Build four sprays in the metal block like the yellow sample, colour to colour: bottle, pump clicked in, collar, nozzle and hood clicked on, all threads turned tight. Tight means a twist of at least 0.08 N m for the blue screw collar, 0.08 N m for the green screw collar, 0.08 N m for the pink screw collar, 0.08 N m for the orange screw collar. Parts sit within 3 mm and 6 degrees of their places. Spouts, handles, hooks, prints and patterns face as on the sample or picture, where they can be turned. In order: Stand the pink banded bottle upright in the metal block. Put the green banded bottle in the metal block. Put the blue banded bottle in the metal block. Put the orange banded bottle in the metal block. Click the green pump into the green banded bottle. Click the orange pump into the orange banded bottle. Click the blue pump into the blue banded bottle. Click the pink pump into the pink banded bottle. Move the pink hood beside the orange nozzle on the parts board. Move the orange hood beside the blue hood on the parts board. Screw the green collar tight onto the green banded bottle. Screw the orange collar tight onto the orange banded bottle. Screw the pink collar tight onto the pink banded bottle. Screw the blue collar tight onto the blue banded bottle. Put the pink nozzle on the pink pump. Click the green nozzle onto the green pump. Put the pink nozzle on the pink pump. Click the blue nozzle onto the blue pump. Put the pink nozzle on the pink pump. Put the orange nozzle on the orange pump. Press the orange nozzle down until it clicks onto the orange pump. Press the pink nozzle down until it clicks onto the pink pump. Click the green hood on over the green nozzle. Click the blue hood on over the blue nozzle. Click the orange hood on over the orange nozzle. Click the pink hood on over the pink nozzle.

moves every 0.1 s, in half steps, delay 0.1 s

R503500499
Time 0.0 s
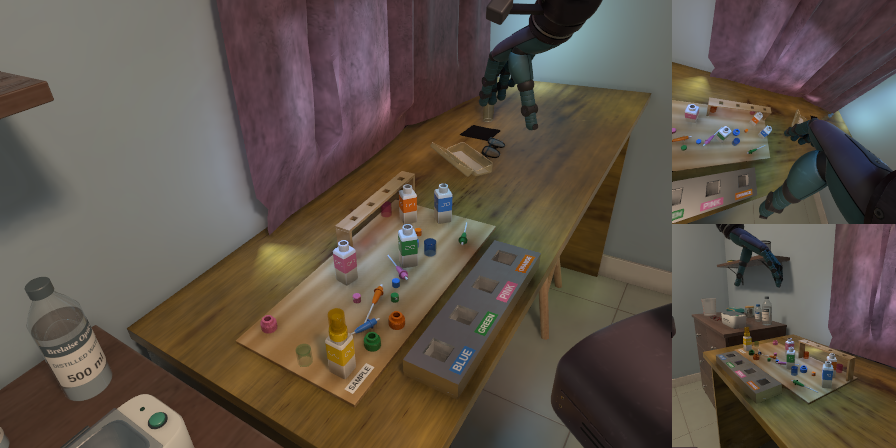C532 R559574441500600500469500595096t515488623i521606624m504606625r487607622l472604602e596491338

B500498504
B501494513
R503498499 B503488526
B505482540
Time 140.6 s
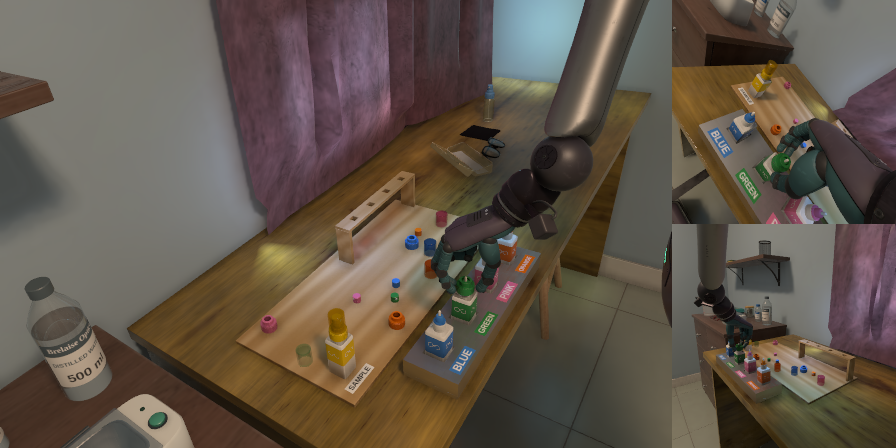C532 R539632411500600500402500521028t515526625i524569625m507568625r490541566l478539559e597506441

Rt500505500m500495500
R501498498499502502500t500502500i500497500m500495500
Rt500500499i500496501m500501500
Ri500496500
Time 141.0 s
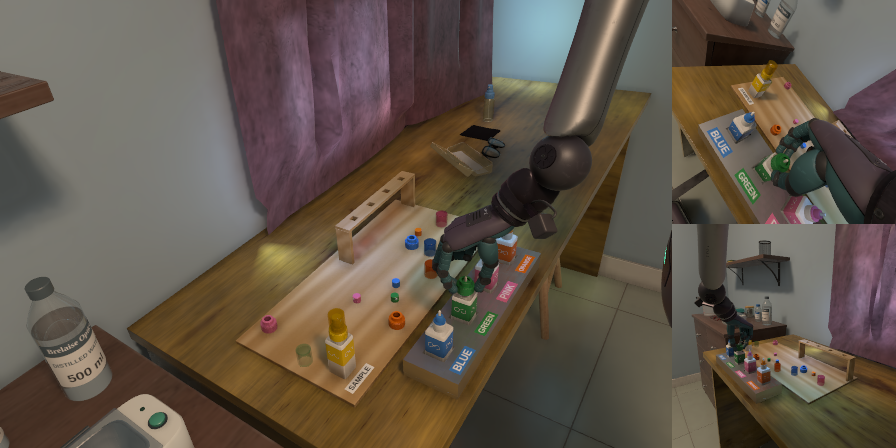C532 R539632411500600500402500521023t515527625i524565625m507565626r490541566l478539559e598506441

Ri500495500
Rt501505499i500499499m500496499
Rt501511498i499497499m499494498r500500498l501500499
Rr500500497l501500497
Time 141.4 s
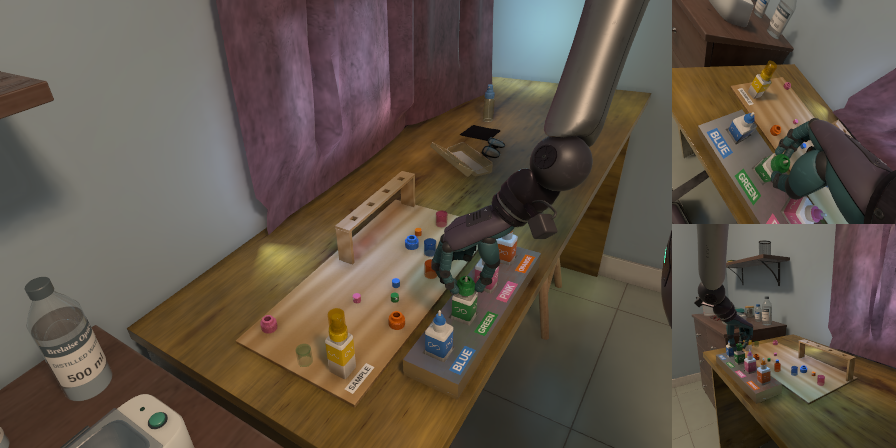C532 R539632411500600500402500521023t515527624i524563625m507565625r490541566l478539559e598506442

Rt501510498i499496499
Rt501510497i499495498m500494498r500500497
Rr500500497l500500498
Rt501510498l500500498
Rr500500497l500500498
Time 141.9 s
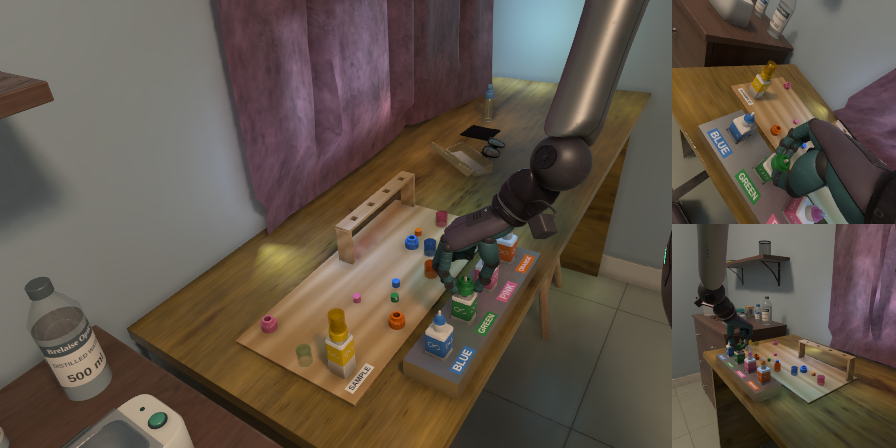C532 R539632411500600500402500522021t515528624i523564625m506565625r490540562l479540556e598506442

R501500498t500510498l500501498
R501500498500504500500r500501497l500501498
R501500498500512500500
R500500500500534500500i500496499r500501498l500501498
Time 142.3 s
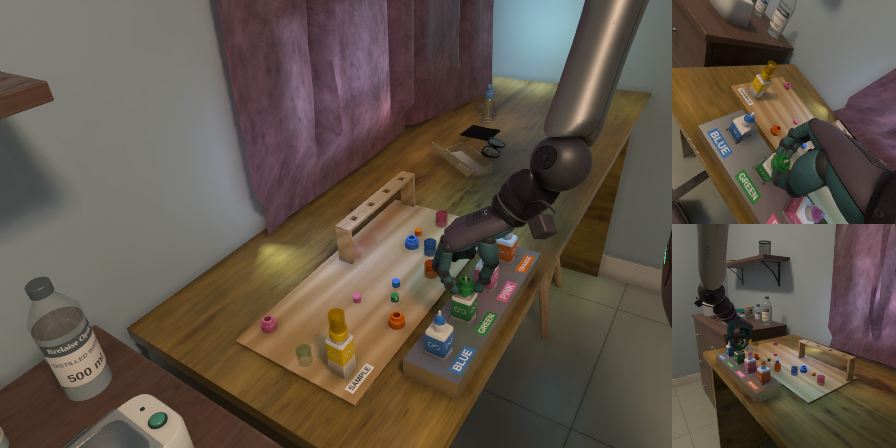C532 R539633410500600500402500522021t515528624i523563625m506564625r490540559l478540553e598506442

R500500500500566500500e443514492
R501500498500596500500
R503500499501618498500t502512497i499495499r500501499e401540484
R503500499501628498500t502513497m500493498
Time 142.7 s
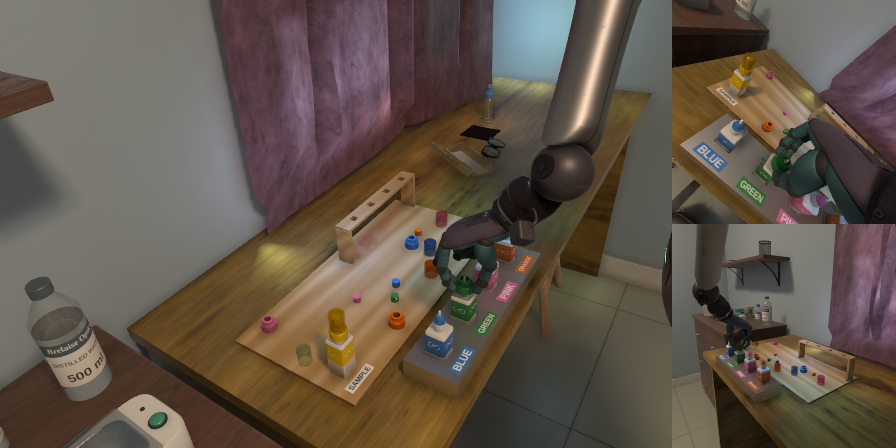C532 R538633411499600499414500552021t514528624i524563625m506564625r490541557l478541552e590508441

R503500499503634499500t503515496i499494498e403556483
R503500497503636499500m500492497r499501499
R504500495501636498500
R504500495501636498500e451556498
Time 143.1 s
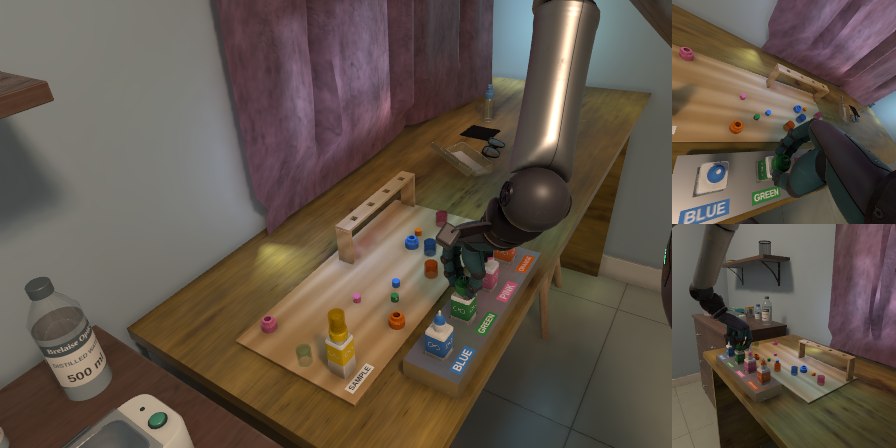C532 R538633411499600500475500597020t514529624i524563625m506564625r490542556l478541551e574516438

R503500497501636498500
R503500497501636498500
R501500498500636500500e497548518
R501500498498636499500
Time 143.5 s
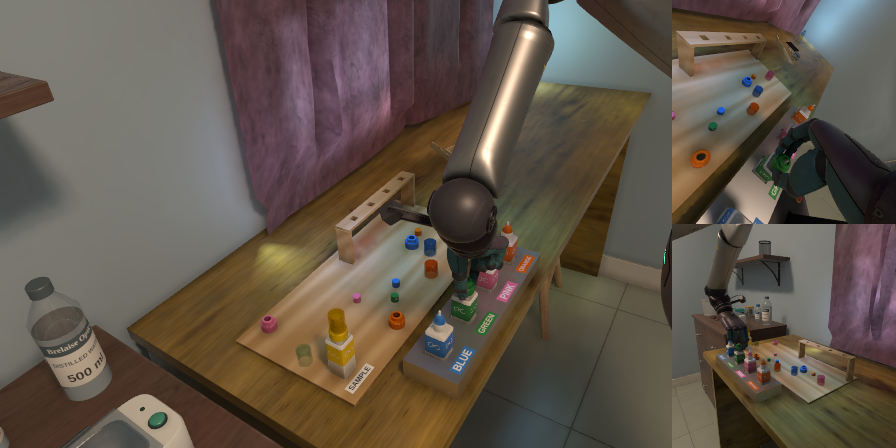C532 R539633411500600501552500585020t514529624i524563625m507564625r490543556l478541551e567525438

R501500498498634499500
R501500498498634499500
R501500498500634500500e549530539
R500500500500634500500
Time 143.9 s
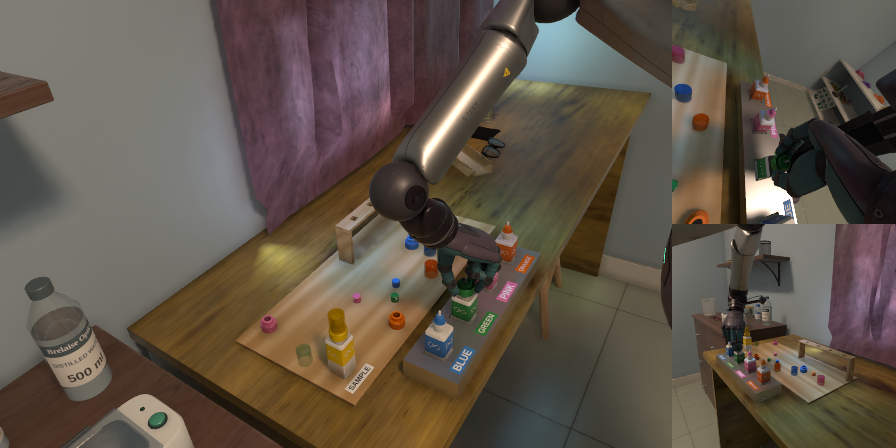C532 R538633410500600500598500522020t514529624i524563625m507564625r490543556l478541551e570531442

R502500501500634500500
R502500501499634502500
R502500501499634502500
R502500501499630502500
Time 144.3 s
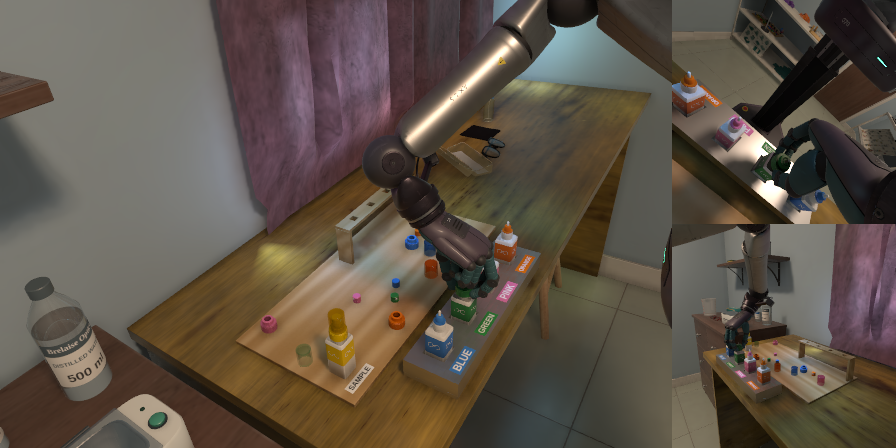C532 R538633410500600500584500445020t514529624i524563625m507564625r490543556l478541551e582535449

R502500501500622500500
R503500499500600500500
R501500498500570500500
Rt502507498i499497499m500496498
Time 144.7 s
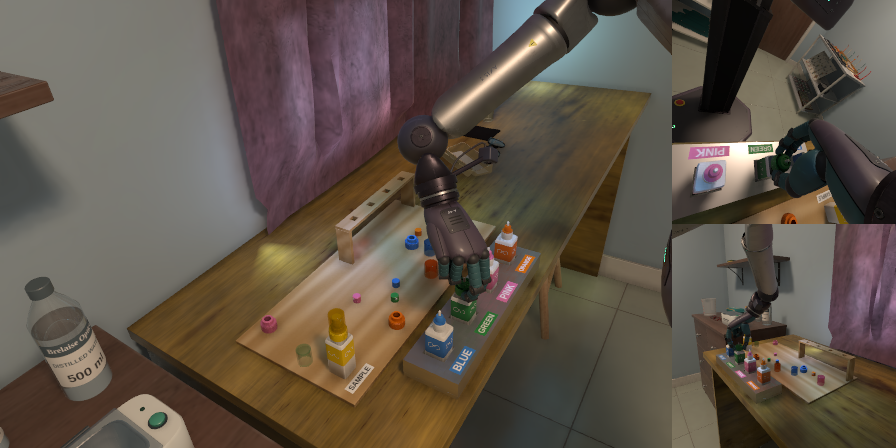C532 R538633411500600500526500403020t514529624i524563625m507564625r490543556l478541551e598533454

R501500498499504502500t500501500i500499500m500499500
R503500499499470502500t500498500i500502500m500502500
R503500499500434500500t500496500i500504500m500504500
R501500498500404500500t500494500i500508500m500508500r500499502l500500502e422520486
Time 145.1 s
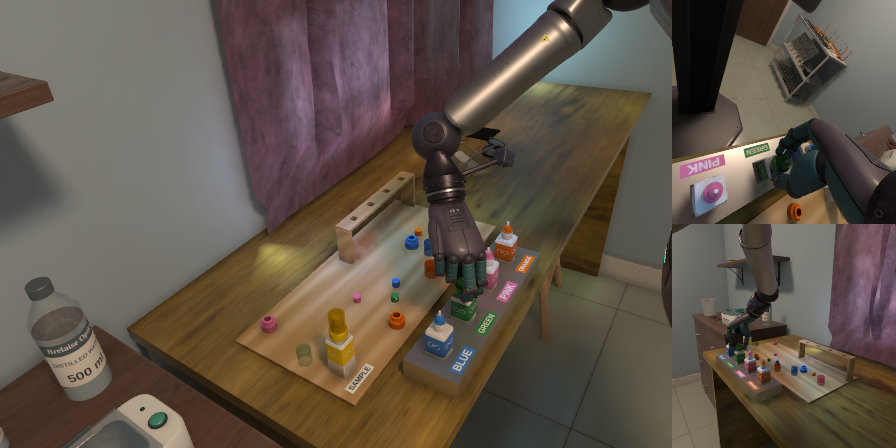C532 R538633411500600500516500401023t514527624i524564625m507565625r490543556l478541551e601532454

R499500497500382500500t500494500i500507500r501497503l500499504
R501498498500372500500t501497500m500504500r500498506l500499503
R503498499501366498500r500499504l501498505
R502498501501364498500r500500503l500500503
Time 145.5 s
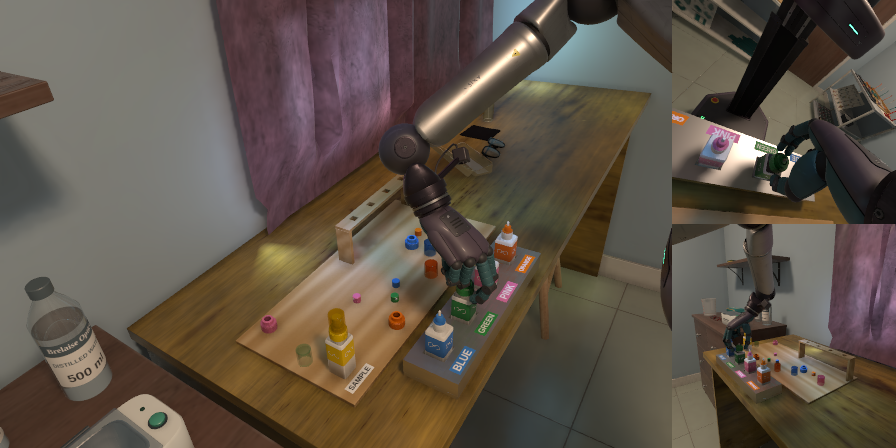C532 R538633410499600500571500430036t514521624i524571625m507573625r490540559l478541554e587535451

R500498500501364498500r500500502
R500498500502364501500r500500502l500500502e433482458
R503498499502364501500r500500502
R503498499502364501500r500500502
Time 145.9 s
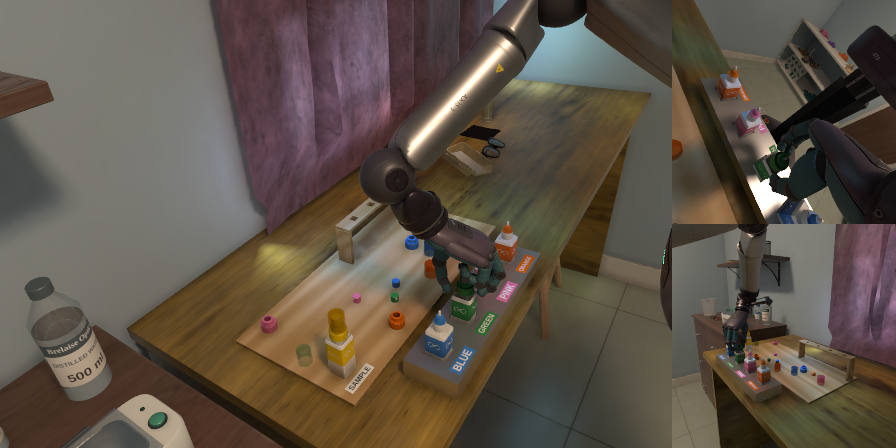C532 R538633410500600499600500502036t515521624i524572625m507572625r490540563l478540558e573533444

R503498499503366499500r500500502e472468472
R503498499503366499500r500500502l501500501
R502498501500366500500
R502498501500366500500l501499501e514454491
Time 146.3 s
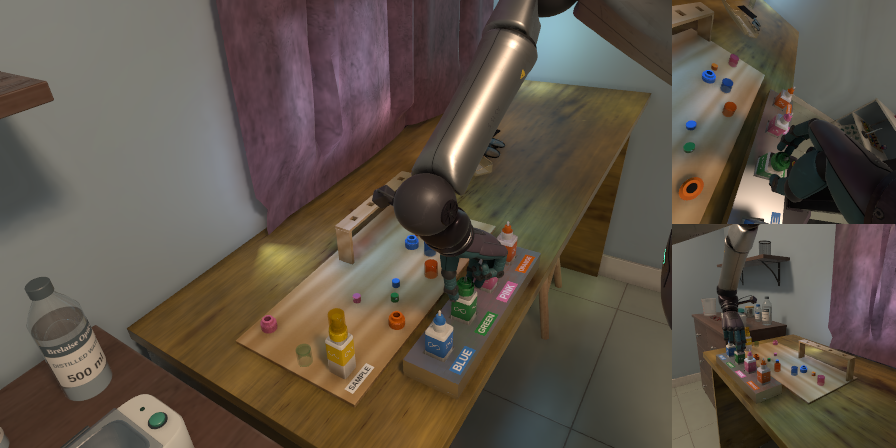C532 R538633411500600500568500573036t515521624i524572625m507572625r490540565l478540559e568528439

R503498499500366500500
R503498499502366501500
R503498499502366501500e555448507
R503498499500366500500
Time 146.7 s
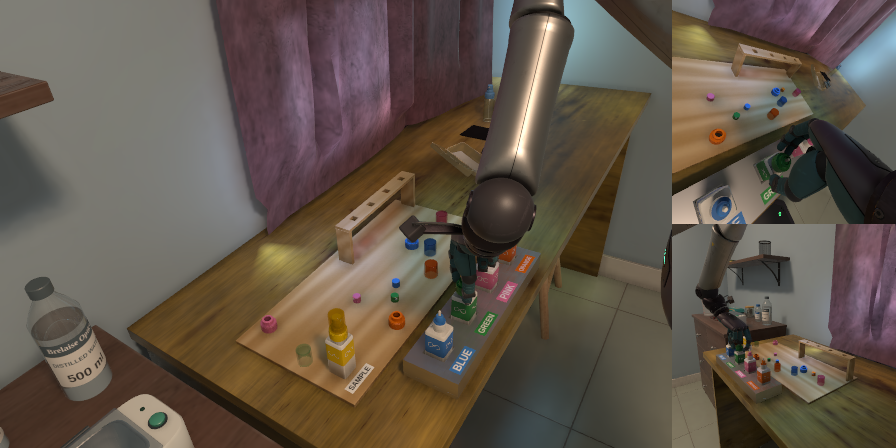C532 R538633411500600500495500600036t515521624i524572625m507572625r490540566l479539560e571519438

R503498499500366500500e593450520
R503498499499370502500
R503498499499378502500
R506498500499400502500
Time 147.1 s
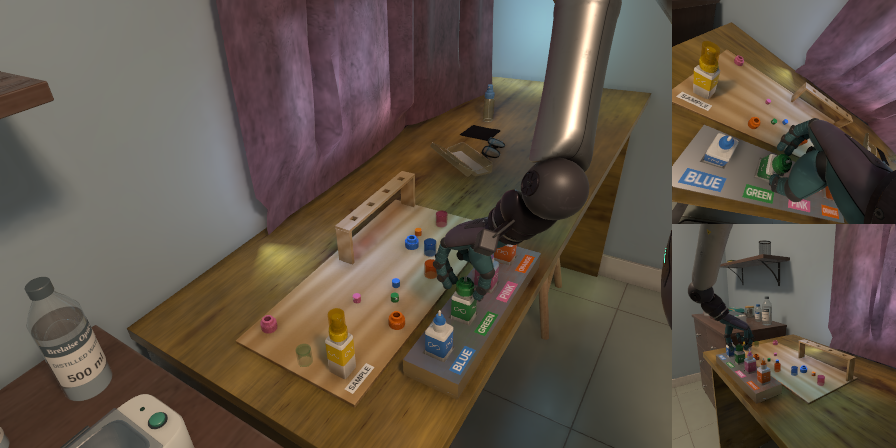C532 R538633410500600500425500566036t515521624i524572625m507572625r490540566l479539560e585510440

R506498502500430500500
R506500502500462500500t500505500i500497501m500495500
R501500503
Ri500496500m500495500
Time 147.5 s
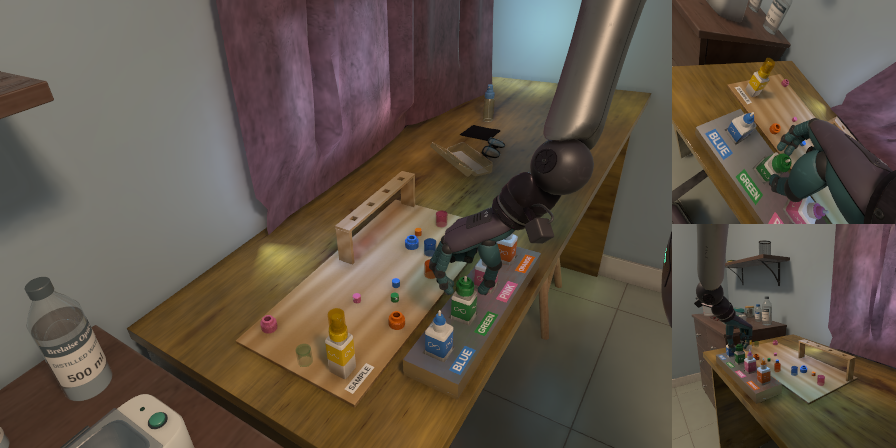C532 R539633410500600501403500524035t515522624i524572625m507572625r490540566l479539560e596506441

Rt500504500i500494500m500495500
Rt500504500i500494500m500495500
Rt500504500i500495500m500495500
Rt500499500i500494500m499500500
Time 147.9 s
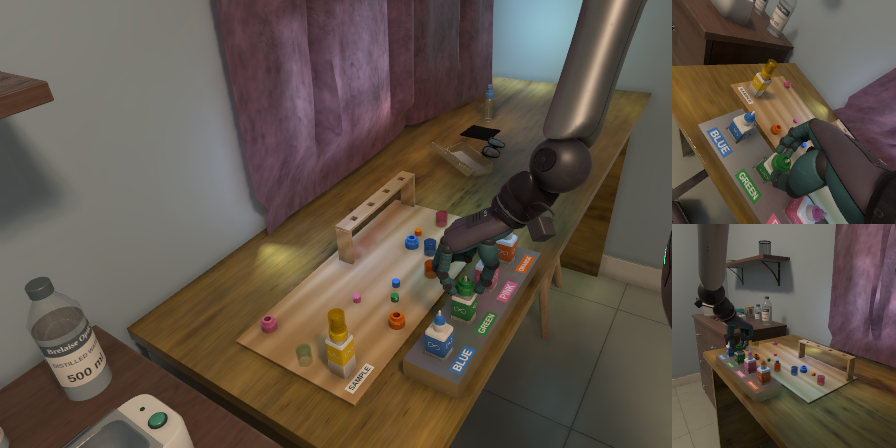C532 R539633411500600500402500522024t515527624i524565626m507566626r490540566l479539560e596506441

Rt500501500i500498500m499498500
Rt500507498i499497499m500496498r500500499l500500499
R501500498500508500500t501514496i499496498m500494497r500500497l500500497e500506506
R501500498500520500500l501500497e490508504
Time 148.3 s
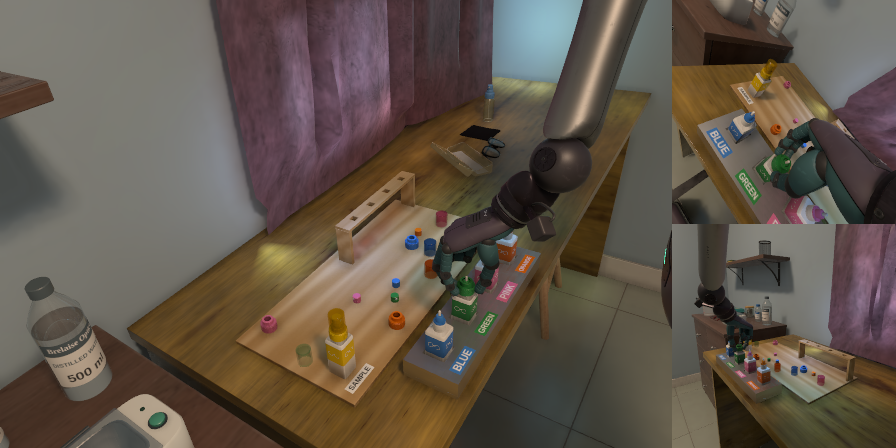C532 R539633411500600500403500522022t515526625i524562626m506564626r490540566l479539560e597506441

R501498498499550502500t501512497i499495498m500494498r500500497
R500498500499582502500m500493498r500500497l501501497
R500500500500608500500
R503500499501624498500t501512497i499494498m499492497r500500497e395542482
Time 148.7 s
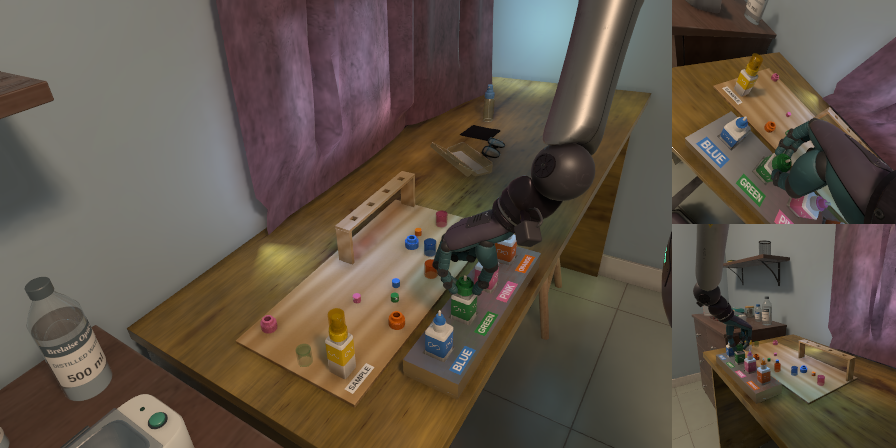C532 R538633411499600499411500545020t515529624i524562625m507565625r490540562l479539556e592508441

R504500500501632498500t501514496r500500497l500500498
R505500498501636498500t501516496i499493498m499491497l500500498e412558484
R503500497501636498500r500501497l500500498
R503500497501636498500t502516496l500501498e445558493
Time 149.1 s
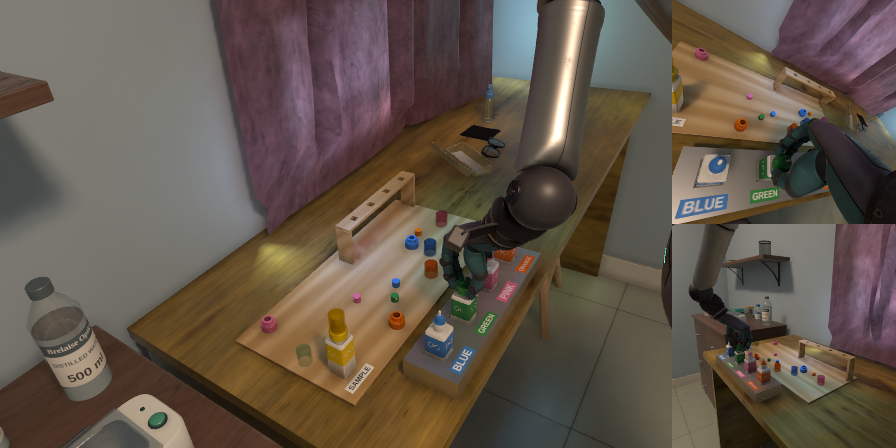C532 R538633411499600499466500594020t515529624i524562625m506564625r490540559l479540554e576516439

R503498497501636498500
R503498497501636498500
R501500496501636498500r499501499l500501499e489548513
R501500498500634500500
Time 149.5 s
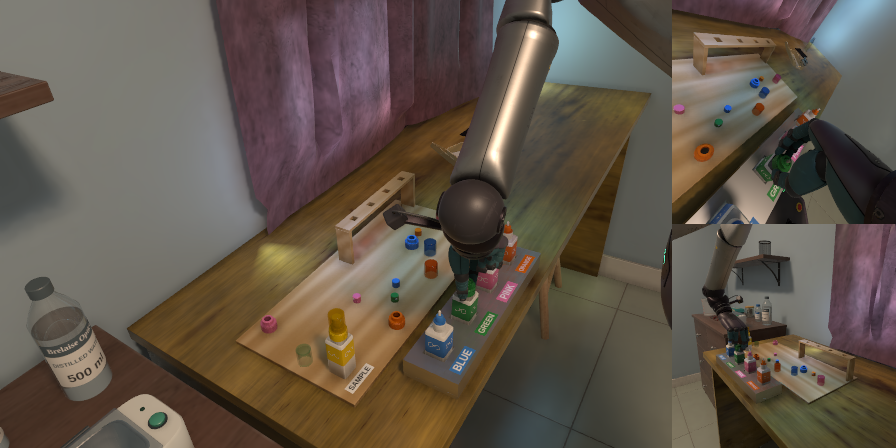C532 R539633411499600500544500590019t515529624i524562625m506564626r490541557l479541552e568525438

R501500498498634499500e519546529
R503500499498634499500r500502499
R501500498498634499500
R502500501500634500500
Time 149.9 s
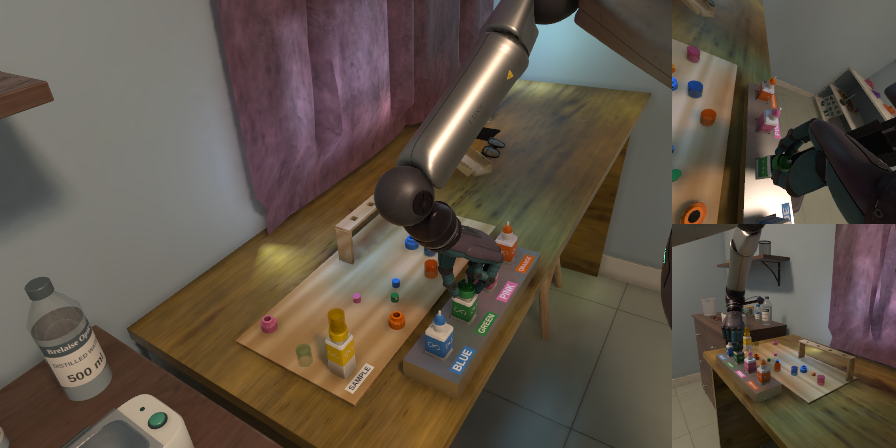C532 R538633410500600500595500531019t515529624i524562625m506564626r490542556l478541551e570532442

R502500501500634500500e569524542
R502500501500634500500
R500500500499634502500t501513497i499494499
R501500498499634502500t500510497i499496499m500492497
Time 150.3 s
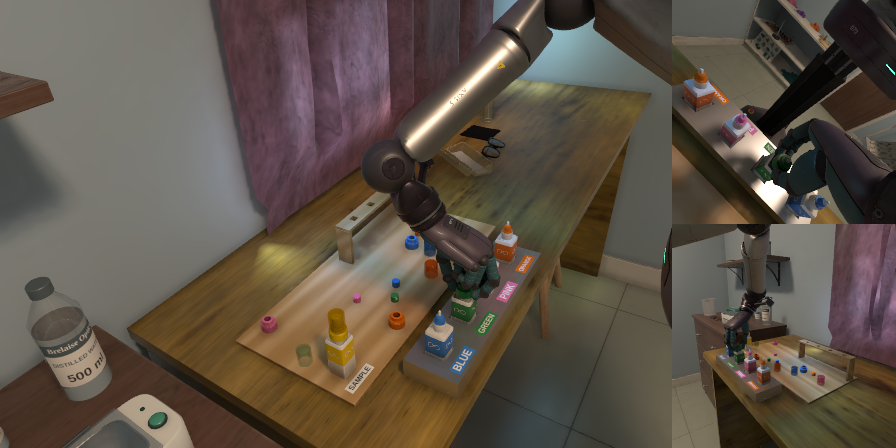C532 R539633410500600500588500453019t516529624i524562625m506565626r490543556l478542551e581536449

R501500498499628502500t501510497
R501500498498614499500t503512497i498495499
R500500500498584499500t505515496i498495498m500491496
R500500500500554500500t506516496i498493498
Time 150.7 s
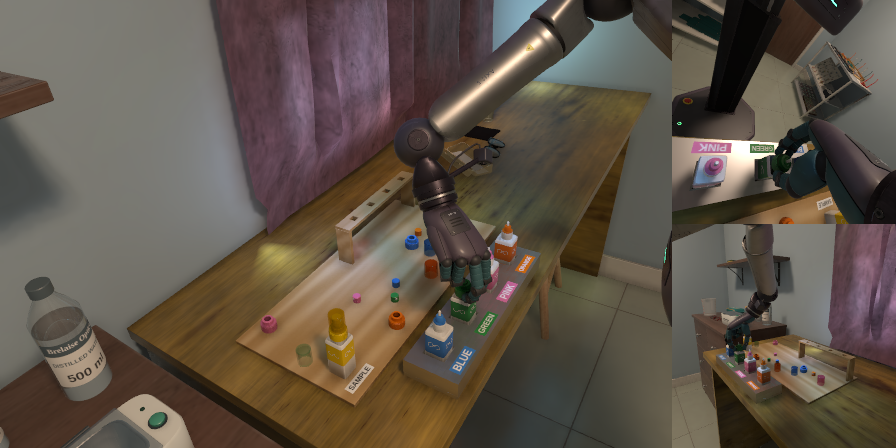C532 R538634410500600500532500405020t512528624i524562625m506564626r490543556l478541551e597535454

Rt508516496
R501498498499512502500m499491497
R501498498499504502500t509516496
hold
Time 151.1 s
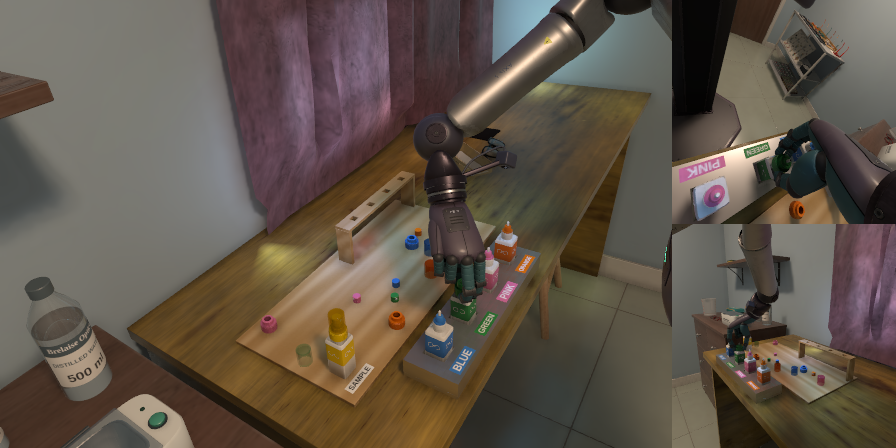C532 R538634411501600500509500400019t511529624i524562625m506564625r490543556l478541551e603534455

hold
R501500498500500500500t505508498i499497499m500495498
R501498498t500501500i500501500m501500500
R501486498500500500500t500498500i500502500m500502500
R501472498500498500500t500496500i500504500m500504500
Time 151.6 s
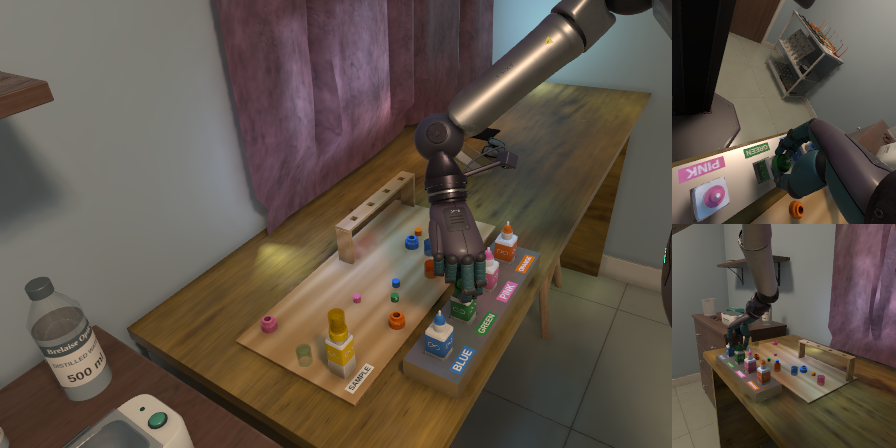C532 R538633411500600500509500400021t510527624i524563625m506565626r490543556l478541551e604534455

R496446499500488500500t502492500i500511500m499509500r500499502l500499501
R491432501500474500500t504492500m500508500r500497503l501497503
R482440502502448501500t504496500i500507500m500505500r500499505l501498505
R473464502500424500500i500501500r500499503
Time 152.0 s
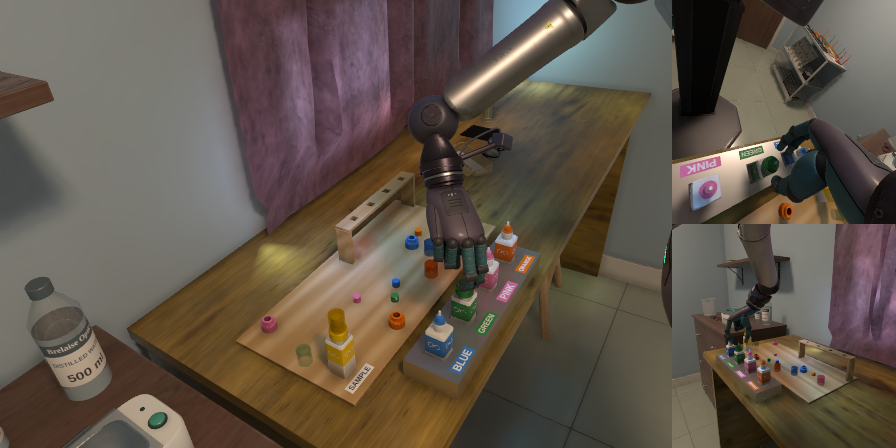C532 R537625411500600500518500402038t513520624i524573626m506573626r490541558l478539553e604530454

R464484503500406500500t501501500r500501505
R459496505501396498500r500499505l500501503
R459504505501392498500r500499505l500500503e387528466
R460514503501390498500
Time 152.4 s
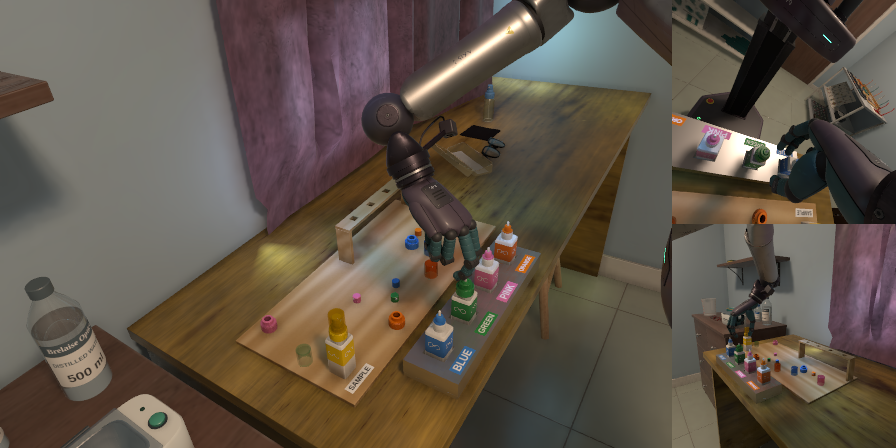C532 R531622412500600500567500426038t514520624i524573625m506573626r490541564l479540557e589531451

R460528503500390500500
R459540505502392501500l500500501
R461550506502392501500
R461554506502390501500
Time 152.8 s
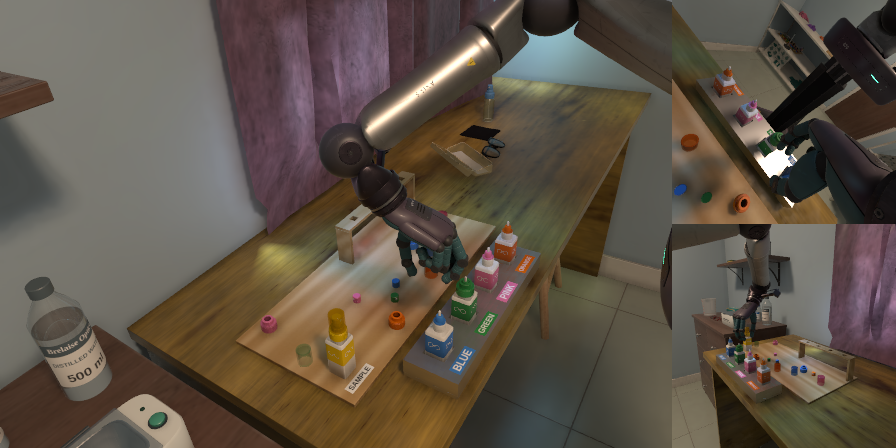C532 R524627413500600499598500481038t514520624i524573625m506573626r490540566l478539559e571536444

R461556506502390501500
R461554506502390501500
R461554506502392501500
R464550505500396500500e469512475
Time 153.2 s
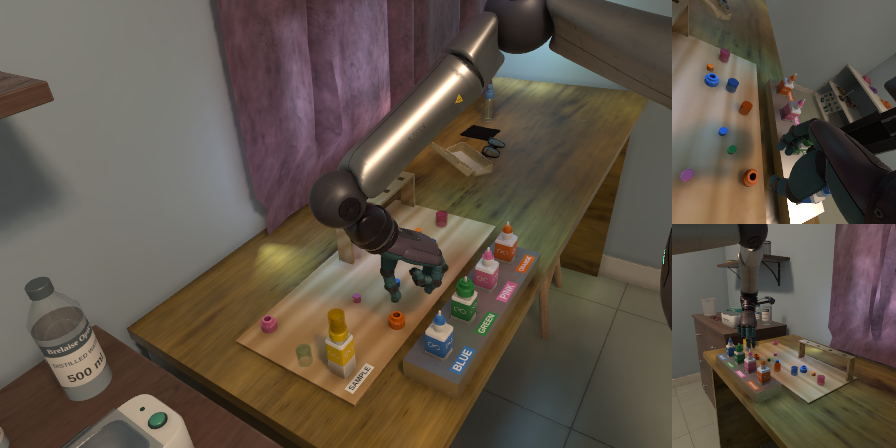C532 R517636414500600500590500544038t514520624i524573625m506573626r490540566l478539559e559539436

R471542503500414500500
R480532503500436500500
R488518502499462502500
hold
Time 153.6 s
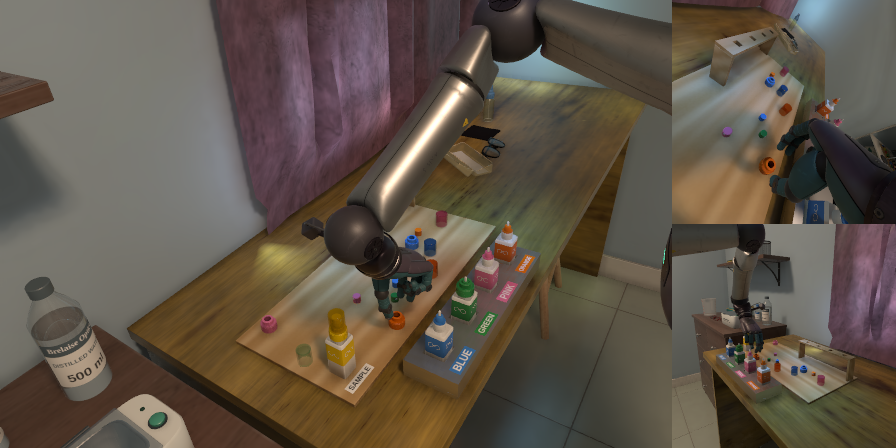C532 R512643414501600500558499581038t514520624i524573625m506573626r490540566l478539559e555540432

hold
R502500501
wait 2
R504500501
R504504501502500501500
